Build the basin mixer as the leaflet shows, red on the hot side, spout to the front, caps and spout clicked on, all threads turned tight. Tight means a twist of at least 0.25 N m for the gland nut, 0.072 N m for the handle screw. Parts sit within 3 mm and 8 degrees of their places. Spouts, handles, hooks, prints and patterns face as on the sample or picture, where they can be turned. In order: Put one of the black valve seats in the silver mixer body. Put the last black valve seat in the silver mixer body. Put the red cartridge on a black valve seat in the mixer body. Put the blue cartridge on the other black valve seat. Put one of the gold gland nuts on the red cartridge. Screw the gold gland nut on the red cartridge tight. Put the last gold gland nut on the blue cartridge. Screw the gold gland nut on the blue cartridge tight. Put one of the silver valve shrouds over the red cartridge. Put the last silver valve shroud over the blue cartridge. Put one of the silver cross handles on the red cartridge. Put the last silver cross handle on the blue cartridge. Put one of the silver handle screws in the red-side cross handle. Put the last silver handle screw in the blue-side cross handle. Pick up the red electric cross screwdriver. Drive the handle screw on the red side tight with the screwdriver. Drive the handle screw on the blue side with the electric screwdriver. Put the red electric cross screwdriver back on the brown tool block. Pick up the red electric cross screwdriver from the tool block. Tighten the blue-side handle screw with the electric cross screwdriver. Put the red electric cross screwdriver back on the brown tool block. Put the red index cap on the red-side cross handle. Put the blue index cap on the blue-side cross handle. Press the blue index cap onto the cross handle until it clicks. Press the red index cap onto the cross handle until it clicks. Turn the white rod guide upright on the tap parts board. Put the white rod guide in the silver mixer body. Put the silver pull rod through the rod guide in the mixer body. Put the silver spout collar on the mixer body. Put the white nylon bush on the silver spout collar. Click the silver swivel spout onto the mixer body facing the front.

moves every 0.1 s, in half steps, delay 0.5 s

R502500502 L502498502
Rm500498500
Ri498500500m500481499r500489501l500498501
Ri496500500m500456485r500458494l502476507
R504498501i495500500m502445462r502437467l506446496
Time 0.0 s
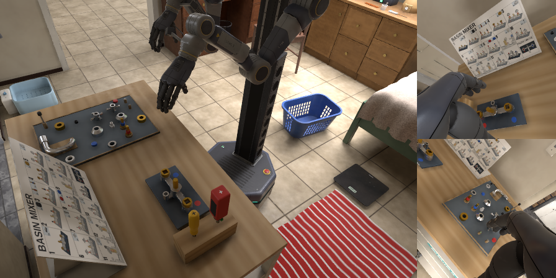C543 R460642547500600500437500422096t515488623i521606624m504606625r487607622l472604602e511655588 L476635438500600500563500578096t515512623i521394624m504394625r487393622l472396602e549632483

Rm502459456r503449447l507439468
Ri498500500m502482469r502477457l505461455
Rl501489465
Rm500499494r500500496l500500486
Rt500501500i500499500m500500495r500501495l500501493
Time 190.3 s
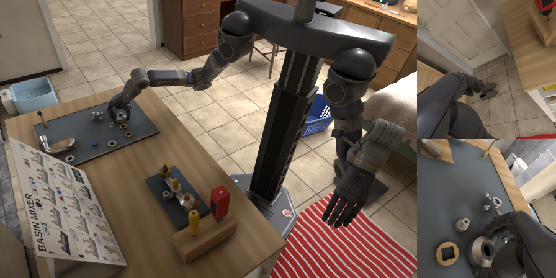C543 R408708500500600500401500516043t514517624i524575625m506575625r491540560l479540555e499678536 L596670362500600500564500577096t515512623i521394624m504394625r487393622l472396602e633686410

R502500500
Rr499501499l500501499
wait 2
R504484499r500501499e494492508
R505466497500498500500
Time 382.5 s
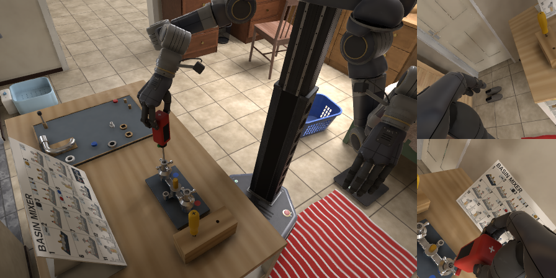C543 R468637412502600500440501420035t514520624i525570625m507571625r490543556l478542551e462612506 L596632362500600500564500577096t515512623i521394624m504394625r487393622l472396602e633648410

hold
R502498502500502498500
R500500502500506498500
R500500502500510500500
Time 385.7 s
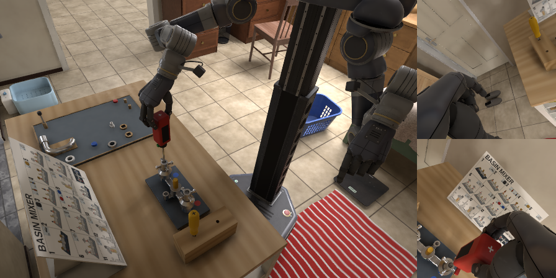C543 R468637412502600500429501430035t517520625i525570625m507570625r490543556l478542551e461612502 L590634365500600497569503573050t515499625i515412625m506456575r490460566l478461560e631650413

Rt504543483i496478493 L419520559484536502500t500497500i500507499m500500499
L422520556484536502500t500501500i500502500
L424520556484534500500t500497499i500504499
L424520556484534500500t501484497i502513497m500500498r500500498l500500498e490494554
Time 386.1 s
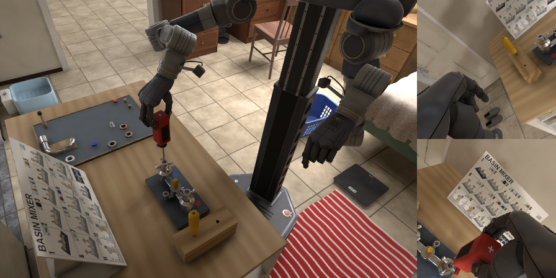C543 R467637413502600500429501430035t517520625i525570625m507570625r490543556l478542551e461612502 L572638378499599487583509555030t515485625i515425626m506456575r490460566l478461560e622655425

L426520554486534501500t500499500i500499500m500500501r501500500l501500500e497494533
L426520554486534501500t500501501i499495501m500500501r500500501e508498506
R504500501 L426520554484536502500r500500501l500500501e513504477
L426518554484536502500e520508426
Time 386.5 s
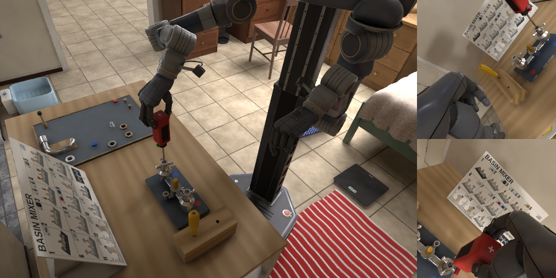C543 R467637413502600500429501430035t517520625i524570625m506570625r490543556l478542551e461612502 L552643391493596475595514527021t515480625i515432625m506456574r490460566l478461560e613656446

L428520553485534499500
L426520552485534499500
L424520552486534501500
L420520555486536501500
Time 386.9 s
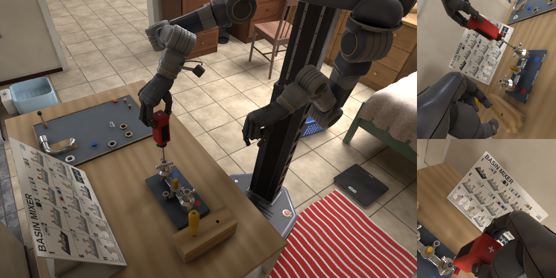C543 R467637413502600499429501430035t517520625i523570625m506570625r490543556l478542551e461612502 L534648403486593466599515500016t515475624i515433625m506456574r490460566l479461560e614656448

L418522555486536501500
L416532548486534501500
L414542536486534501500
Rt503543483 L418556516486534501500
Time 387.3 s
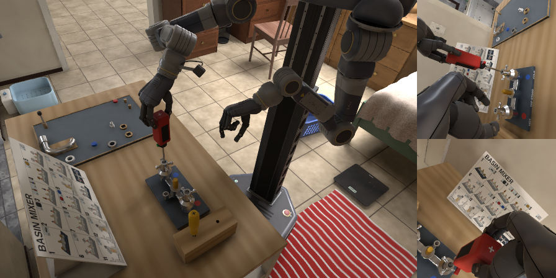C543 R468637413502600499429501430035t517520625i523570625m506570625r490543556l478542551e461612502 L518652414477589460595512472017t515476625i515431626m506456574r490460566l478461560e614654417

L425566496486532501500
L439570483490526502500
L453564474492522502500
L467550471496514501500
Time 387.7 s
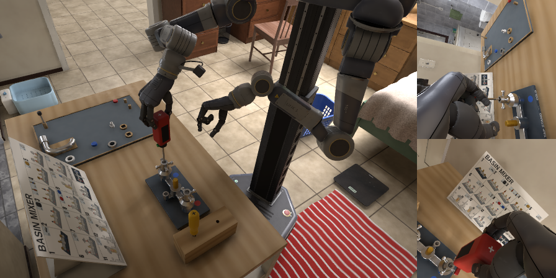C543 R468637413502600499429501430035t517520625i523570625m506570625r490543556l478542551e461612502 L499659426466584457585507447017t515476625i515431626m506456574r490460566l478461560e599648403

L478536474
L489522486500500502500
hold
hold
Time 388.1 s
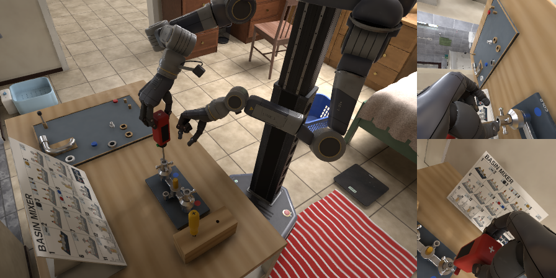C543 R467637413502600499429501430035t516520625i523570625m506570625r490543556l478542551e461612502 L484671426458580457572501431017t515476625i515431626m506456574r490460566l478461560e593644398

hold
hold
hold
L499508494
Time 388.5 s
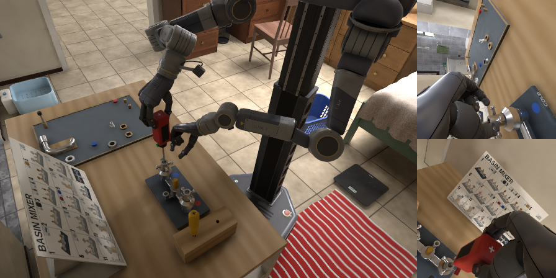C543 R468637413502600499429501430035t516520624i523570625m506570625r490543556l478542551e461612502 L478681421455579458568500426017t515476625i515431626m506456574r490460566l478461560e590641396

L493518487
L488526484
L486528485
L489522486
L492514492
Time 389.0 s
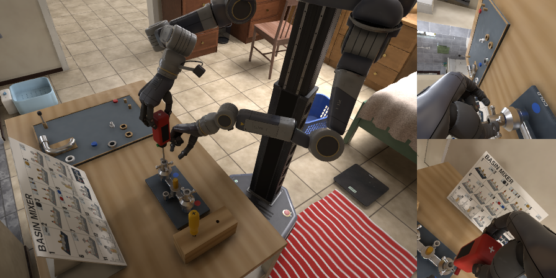C543 R468637413502600499429501430035t516520624i523570625m506570625r490543556l478542551e461612502 L478680421455579458568500427017t515476625i515431626m506456574r490460566l478461560e590641396

L497506497
hold
hold
Lt500494500i500505500
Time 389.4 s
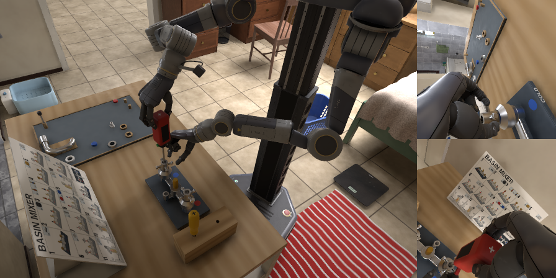C543 R468637413502600499429501430035t516520624i523570625m506570625r490543556l478542551e461612502 L475686418455579458568500427017t515476625i515431626m506456574r490460566l478461560e588640395

Lt500493500
Lt500493500i500506500
Lt500494500i501506500
Lt500495500i501506500
Lt500500499i501506500
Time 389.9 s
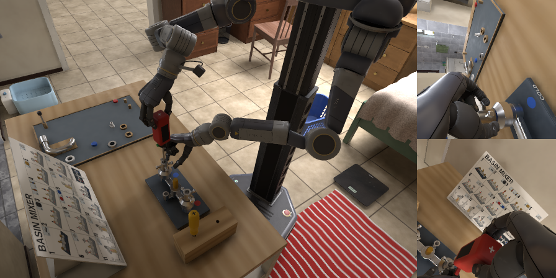C543 R468637413502600499429501430035t516520624i523570625m506570625r490543556l478542551e461612502 L474688417455579458568500427017t515475625i515431626m506456574r490460566l478461560e587640395

L502500502t500500499i500506500
Li500506500
Lt500499500
Lt501489497i502510496m500500499r500500499l501500499
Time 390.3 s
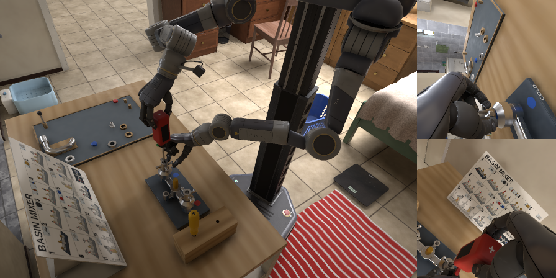C543 R468637413502600499429501430035t516520624i523570625m506570625r490543556l478542551e461612502 L474688417455579458568500427006t515468625i516439626m506456574r490460566l478461560e587640395

Lt502479493i503518491m500500497r500500497l501500497
Lt503472489i505524487
Rt503542484m499481493 Lt503474490m500500497r500500497l501500497
Lm500500497r500500497l501500498
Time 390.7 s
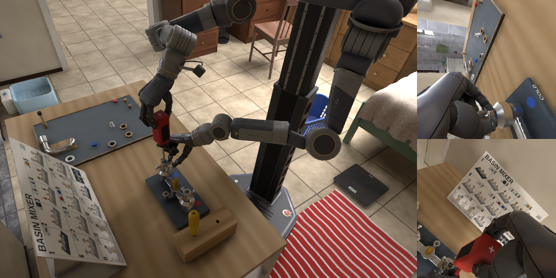C543 R468637413502600499429501430035t516520624i523570625m506570625r490543556l478542551e461612502 L474688417455579458568500427004t515469625i516444626m506456574r490460566l478461560e587640395

Lm500500497r500500497l500500498
Lm500500497r500500497l500500498
hold
Lm500500497r500499497l500499498
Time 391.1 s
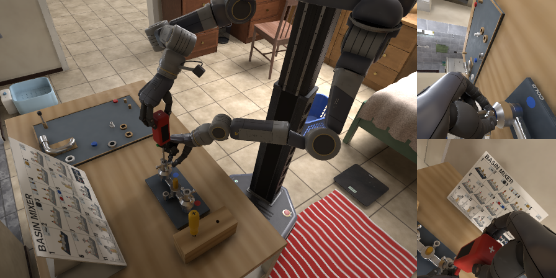C543 R467637413502600499429501430035t516520624i523570625m506570625r490543556l478542551e461612502 L474688416455579458568500427000t515466624i516446625m506456572r490460564l479461557e587640395

L503498503
L501498506
L501498506m500500497r500499498l500499498
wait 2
R502498502500486500500 Li505523489m500499499r499499499l500499499
R502498502500470500500
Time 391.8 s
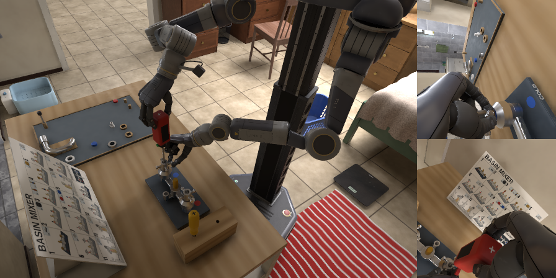C543 R467637413502600499429501430035t515520624i523570625m506570625r490543556l478542551e461612502 L474688416455579458568500427000t515466624i516446625m506456566r490459558l479460553e587640395

R502498502500464500500e498496527 L501498506
R502498502500464500500
R502498502500466500500
R502500500500470500500 L500496508
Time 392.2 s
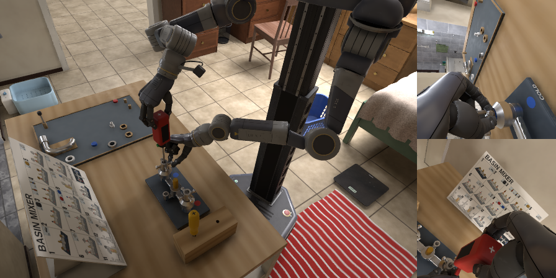C543 R468637413502600500432501427035t515520624i523570625m506570625r490543556l478542551e461612503 L474688416455579458568500427001t515466624i516446625m506456563r490458556l478459551e587640395

R502500502500472500500
R502498502500472500500t499543483 L500498508
R502498502500472500500 L500498510
R502500502498470500500e499494506 Lt504474490i504521490r500499500
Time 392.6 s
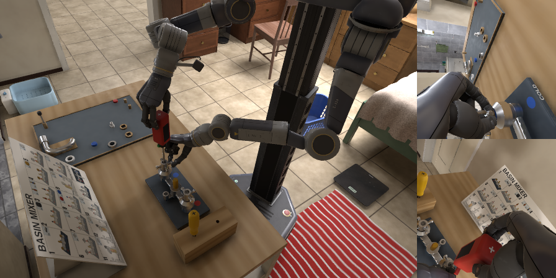C543 R468637413502600500451501413035t516520625i523571625m505570625r490543556l478542551e461611507 L474688417455579458568500427001t515466624i516446625m506455563r490458556l478458551e587640395

R502500502498470500500
R503498503500474500500
R502498502500484500500t498543483
hold
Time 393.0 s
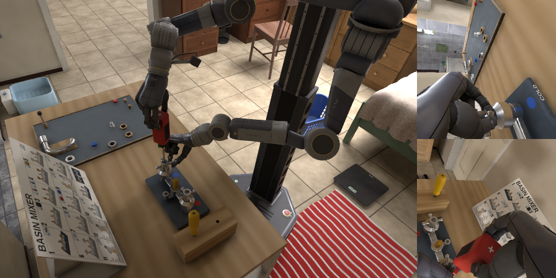C543 R468637412502600501472502404035t518520625i523571625m505569625r490543556l478542551e462611510 L473688417455579458568500427001t515467624i517447625m506455563r490458556l478458551e587640395

hold
R503500503500498500500
hold
Rt498542484i499478493
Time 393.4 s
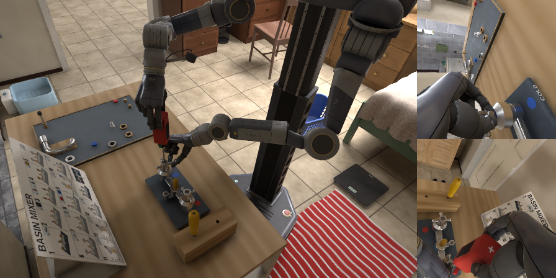C543 R467637412502600501489501401035t518520625i523571625m505569625r490543556l478542551e462610512 L473688417455579458568500427001t515467624i517448625m506455563r490457556l478458551e587640396

R502498502500502500500
R502498502500514500500
R502500502500526500500
R503500503500530500500
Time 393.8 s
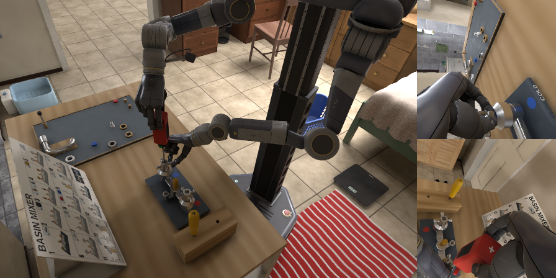C543 R468637412502600501490501401035t517520625i523571625m505569625r490543556l478542551e462611512 L473688417455579458568500427001t515467624i517448625m506455563r490457556l478458551e587640396

R503498503500532500500
R503498503500534500500t505541484i497480493m500479491e497496488
R503498503500532500500
R501498504500520502500t509541484m499478491
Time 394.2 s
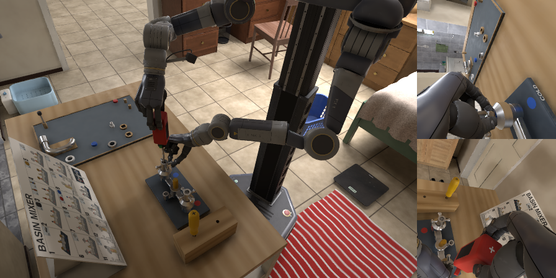C543 R467637412502600501482501402035t514520624i524570625m506570626r490543556l478542551e462611511 L473688417455579458568500427001t515467624i517448625m506455563r490457556l478458551e587640396

R502498502 Lt505473489i504519491
R502498502500500500500t511541484 L500496510
hold
R503498503500502500500
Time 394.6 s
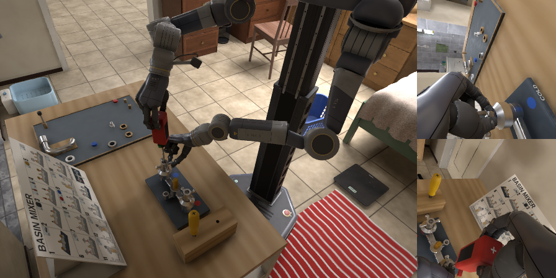C543 R468637412503600500456501410035t508521624i525569625m508572625r490543556l478542551e462611509 L473688417455579458568500427001t515467624i517448625m506455563r490457556l478458551e587640396

R503498503500514500500
R503498503500526500500t509542483i497480493
R500498502500520500500
R500498502500508500500t512542483m498478491
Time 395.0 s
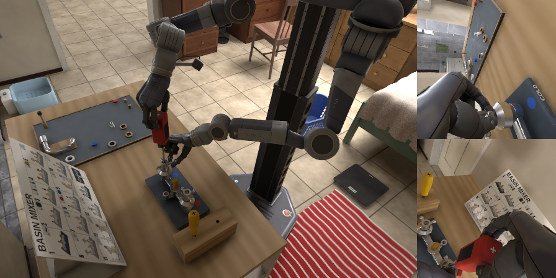C543 R468637412502600500453501412035t511520624i525569625m507572625r490543556l478542551e461611509 L473688417455579458568500427001t515467624i517448625m506455563r490457556l478458551e586640396

hold
hold
R503498503500518500500t513542483
R503498503500530500500e496494474
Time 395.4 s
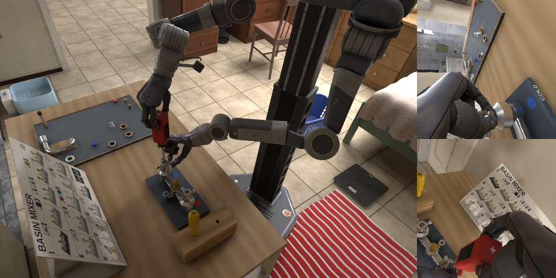C543 R468637412502600500443501418035t510520624i525569625m508572625r490543556l478542551e461611507 L473688417455579458568500427001t515467624i517448625m506455563r490457556l478458551e586640396

R502498502500522500500
Rt513543483i496479493
hold
hold
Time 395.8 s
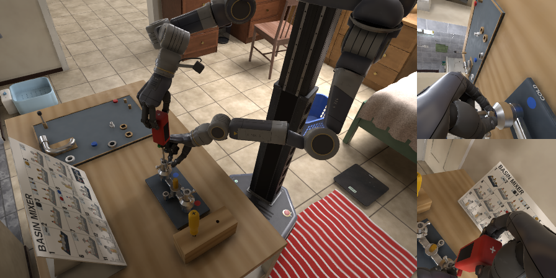C543 R467637412502600500441501419035t510520624i525569625m508572625r490543556l478542551e461611507 L473688417455579458568500427001t515467624i517448625m506455563r490457556l478458551e586640396

hold
R503498503500518500500t513543483m498478491
R503498503500532500500
R502498502500524500500 Li504518492
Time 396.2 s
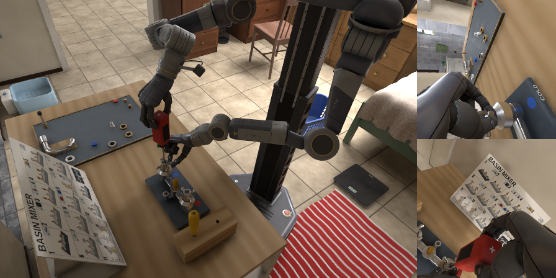C543 R468637412502600500432501427035t512520624i524569625m507571625r490543556l478542551e461611504 L473688417455579458568500427001t515468624i517448625m506455563r490457556l478458551e586640395

hold
hold
hold
L505496503t503485495i502509496
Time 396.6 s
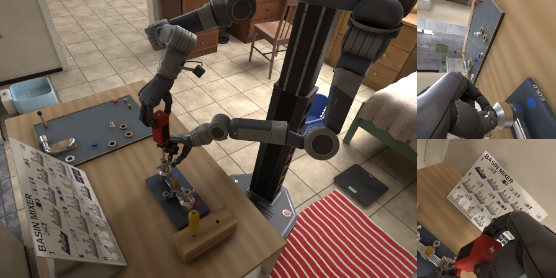C543 R468637412502600499424501435035t514520624i524570625m507571625r490543556l478542551e461611501 L473688417455579458568500427001t515468624i517448625m506455563r490457556l478458551e586640395

L510494498t500499500i500499500
Lt500502500i500499500
R504498501498498502500 L505496503t500504500i500499499
R504498501500486502500 Lt500504499i499498499
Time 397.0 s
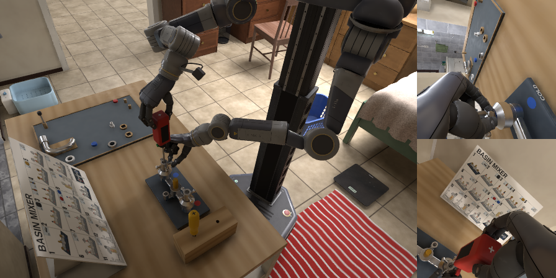C543 R468637412502600499422502438035t516520625i524570625m507570625r490543556l478542551e461611500 L473688417455579458568500427001t515468624i517448625m506455563r490457556l478458551e586640395

R504498501500472500500m498480492 Lt500506500i499492500m500500502r500501502l500501501
R502498500500466500500e498496529 L502498500t500503500i499490500m500502506r500503503l501503503
R502498500500464500500t505544482m499482493 Lt500500501m500501504r500502506l500501504
R502498500500464500500t502544483m501485494 Lt500498500i499497500m500501507r500501504l500501503
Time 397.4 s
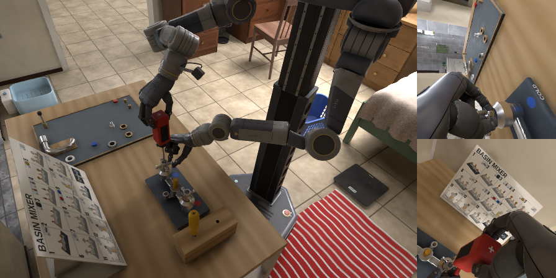C543 R467637413502600499422501437035t516520625i524570625m507570625r490543556l478542551e461611500 L474688417455579458568500426005t515469625i516445625m506455563r490457556l478458551e587640395

R504498501498464500500t499544482 Lt500498500l501501506
R504498501498464500500t498543483 Lm500500505r500500502
R504498499500464500500e499494515 Lr500500502
R504498499500464500500t496543483m500485494 Lm500500502r500500502
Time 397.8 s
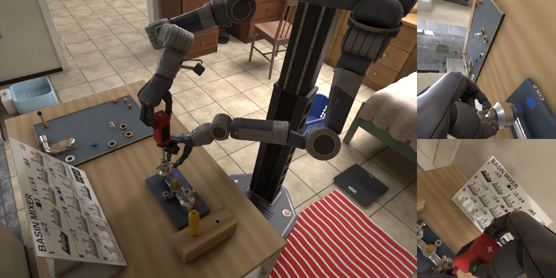C543 R467637413502600500440501420034t524519625i523570625m504567625r490543556l478542551e461610506 L474688417455579458568500427013t515474625i515435625m507456567r490460559l478460553e587640395

R504498499500464500500 Lr500500502
R504498501500462500500t494543483 Lr500500502
R504498501500462500500 Lr500500502
R504498499500462500500t493543483
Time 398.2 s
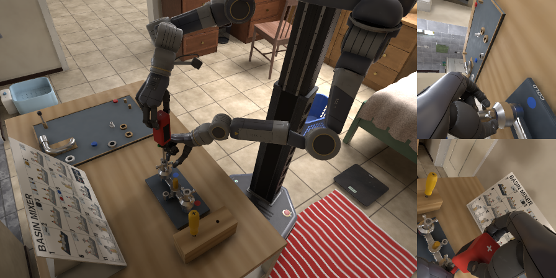C543 R467637413502600500461501408034t524519625i523571625m505567625r490543556l478542551e462611510 L474688417455579458568500427012t515472625i515435625m507457572r490460563l479461559e587640395

R504498499500464500500t492543483e497494495
R504498501500476500500
Rt491543483i499477493
hold
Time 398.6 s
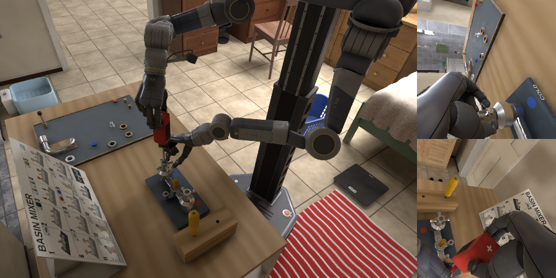C543 R467637413502600501490501401034t524520625i522571625m505567625r490543556l478542551e461610512 L474688417455579458568500427011t515472625i515435625m507457574r490460565l479461559e587640395

hold
hold
hold
Rt494542483i498478493m500482493 Lt500498500
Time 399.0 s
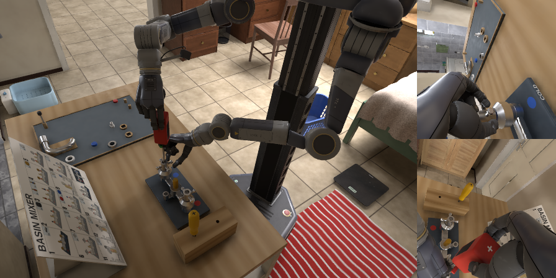C543 R468637412502600501507501400035t522520625i523571625m505568625r490543556l478542551e461609511 L474688417455579458568500427011t515472625i515435625m507457574r490460566l479461559e587640395

Lt500494500i500504501
hold
Lt500495500i501505500
Lt500495500i501507500
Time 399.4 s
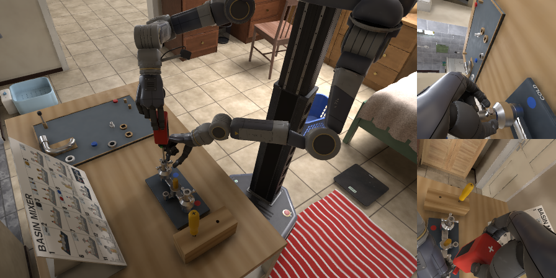C543 R468637412502600501506501400035t518520625i523571625m505569625r490543556l478542551e461610511 L474688417455579458568500427011t515472625i515435625m507457574r490460566l479461559e587640395

Lt500495500i501507500
Rt501541484m499479491 Lt500495500i500501500
Lt500494498i501509497
Rt504540484 Lt501484494i503518493m500500497r500500497l500499498
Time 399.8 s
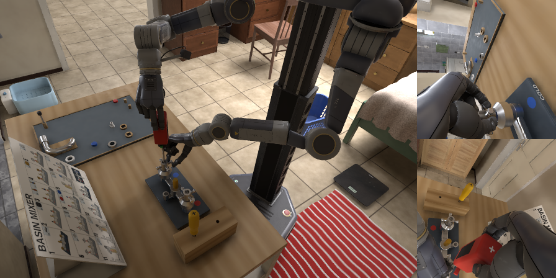C543 R468637412502600501506501400035t515520624i523571625m506570626r490543556l478542551e461610512 L474688417455579458568500427004t515467625i515438626m507457574r490460566l479461559e587640395

Lt503476489i505527488l501500497
Lt503476489i505527487m500500497r500500497l501500497
Lt503475489i505527487m500500497r500500497l501500498
Lt503476490m500500497r500500497l500500498
Rt505541484 Lm500500497r500500497l500500498
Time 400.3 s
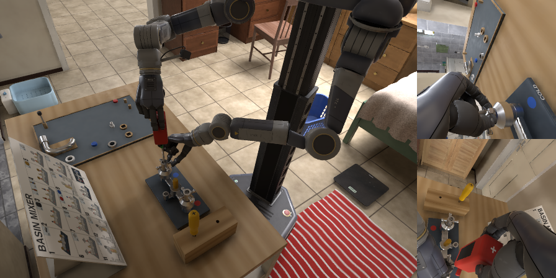C543 R468637412502600501507501400035t511521624i524571625m505572626r490543556l478542551e461610512 L474688417455579458568500427000t515463625i516441626m507457574r490460566l479461559e587640395

Lm500500497r500500497l500500498
hold
L505498505t504476490m500500497r500499497l500499498
Rt506541484 L504498507
R504498501 L504498507t507477490m500499497
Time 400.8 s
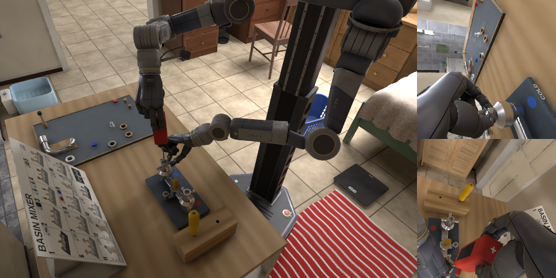C543 R467637412502600501507501400035t511520624i524570625m505571625r490543556l478542551e461610512 L474688416455579458568500427000t514462624i517443626m507457569r490460561l479461555e587640395

Li504525489r500499499l500499499
hold
hold
L504498507t508476489r499499499l500499499
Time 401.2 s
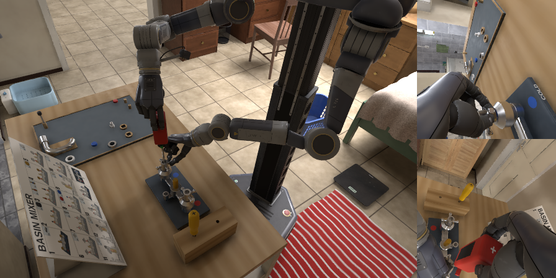C543 R467637412502600501507501400035t511520624i524570625m505571625r490543556l478542551e461610512 L473688416455579458568500427000t512461624i517444625m507456565r490459558l479460553e587640395

R504500501 L504498507
L504498507
R504502501t507542484
Lt509475489i504522489r500499500
hold
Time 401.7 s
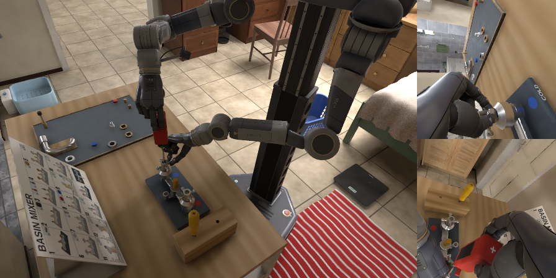C543 R467637412502600501507501400035t512520624i524570625m505571625r490543556l478542551e461610511 L473688417455579458568500427000t513462624i517445626m507455563r490458556l478459551e587640395

hold
hold
hold
Rt512542484m500478491
Lt510474489i504521490
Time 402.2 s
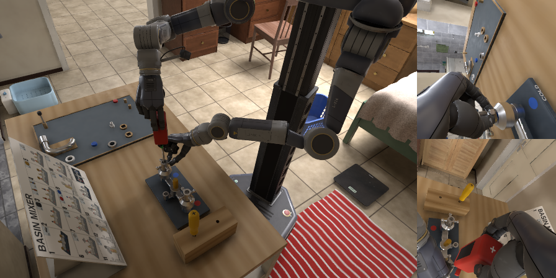C543 R468637412502600501507501400035t513520624i524570625m505571625r490543556l478542551e461610511 L473688417455579458568500427000t513463624i517446625m507455563r490457556l478458551e586640395

hold
Rt514542484m498477491
R502502502
Rt515542484m497477491
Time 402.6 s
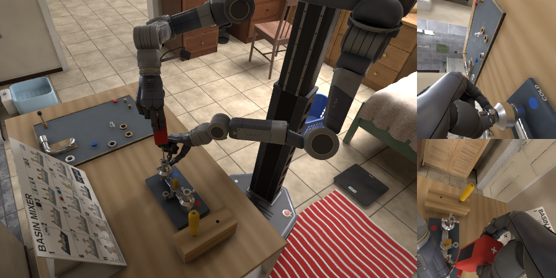C543 R468637412502600501508501400035t508521624i524569625m506572625r490543556l478542551e461610511 L473688417455579458568500427000t513463624i517446625m507455563r490457556l478458551e586640395

Lt511474489i504520491
Rt516542483
Rt518543483
Lt512474488
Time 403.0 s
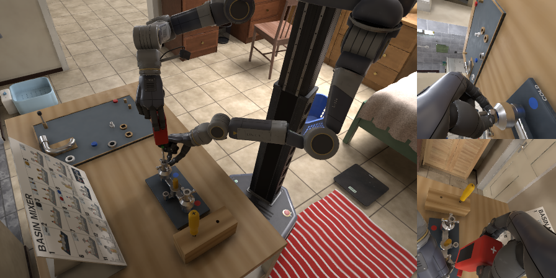C543 R468637412502600501508501400035t509520624i525569625m508572625r490543556l478542551e461610511 L473688417455579458568500427000t513463624i516446625m507455563r490457556l478458551e586640395

Rt521543483
R500500502
R500498502500502500500t522544482
R500496502500498500500
